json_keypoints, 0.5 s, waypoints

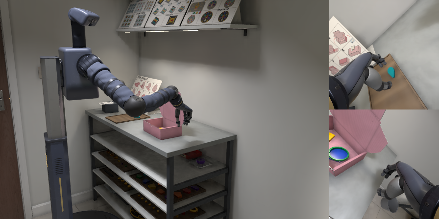R 548 -267 979, 1 0 -100, 93 36 0, 41, tips 15 19 124, 24 75 126, 6 75 125, -10 40 66, -21 39 59. L 486 388 926, 2 -1 -100, -99 -10 -1, 56, tips 15 -11 124, 24 -83 126, 7 -82 125, -10 -40 66, -21 -39 60. Base. Camera -213 -1735 1457, 40 89 -23, 91 -41 0
{"right": {"points": [547.8, -266.3, 1099.2, 520.0, -277.7, 979.1, 576.9, -255.4, 979.4], "thumb": [14.9, 18.7, 124.3], "index": [23.9, 74.8, 125.5], "middle": [6.1, 75.0, 125.4], "ring": [-9.7, 40.2, 66.1], "little": [-21.2, 39.0, 59.4]}, "left": {"points": [483.9, 389.0, 1046.1, 448.0, 384.3, 925.6, 523.7, 392.1, 926.7], "thumb": [14.6, -11.2, 124.4], "index": [23.7, -82.6, 125.5], "middle": [6.7, -82.0, 125.4], "ring": [-9.7, -40.4, 65.9], "little": [-21.1, -38.7, 59.8]}, "base": [0.0, 0.0, 0.000]}

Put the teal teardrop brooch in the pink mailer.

{"right": {"points": [548.2, -266.3, 1099.0, 520.1, -277.7, 978.9, 577.3, -255.3, 979.1], "thumb": [15.0, 18.5, 124.3], "index": [23.9, 75.8, 125.4], "middle": [6.1, 75.1, 125.4], "ring": [-9.8, 40.2, 66.2], "little": [-20.9, 39.0, 59.4]}, "left": {"points": [501.7, 390.1, 992.1, 466.0, 384.2, 871.5, 541.2, 395.8, 872.7], "thumb": [14.6, -10.9, 124.4], "index": [23.7, -82.9, 125.5], "middle": [6.7, -81.6, 125.4], "ring": [-9.8, -40.2, 65.3], "little": [-20.8, -38.6, 59.9]}, "base": [0.1, 0.0, 0.000]}
